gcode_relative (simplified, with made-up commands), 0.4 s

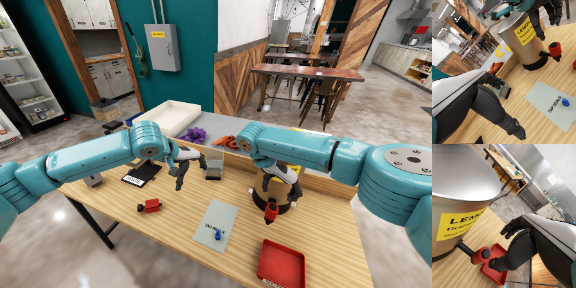R 510 -101 1030, 0 -1 -100, -17 -98 1, 60, tips 15 9 125, 24 84 126, 6 84 125. L 488 182 1062, 0 0 -100, -91 42 0, 96, tips 15 12 123, 24 -105 124, 6 -106 125. Base. Camera 127 19 1468, 80 18 -58, 22 -98 0

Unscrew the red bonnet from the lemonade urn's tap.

T1 G91 G1 X1.0 Y-0.5 Z-31.4 A0.0 B0.0 C0.0 S60.4
T2 G91 G1 X-0.2 Y0.2 Z-31.1
